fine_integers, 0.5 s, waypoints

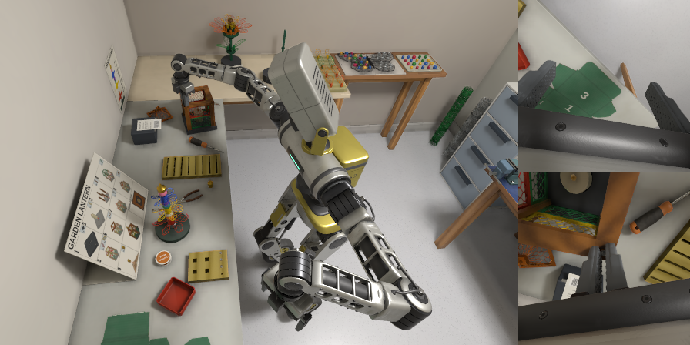R 345 -664 987, 0 0 -100, -40 92 0, 7. L 335 396 1140, 0 0 -100, -33 94 0, 110. Base. Camera 520 595 1925, -28 -59 -76, -93 37 5
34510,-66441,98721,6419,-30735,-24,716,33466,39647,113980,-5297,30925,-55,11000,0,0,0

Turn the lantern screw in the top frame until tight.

34564,-66467,98615,-10688,-29525,-28,480,33474,39627,113988,-5297,30926,-52,11000,0,-4,-3
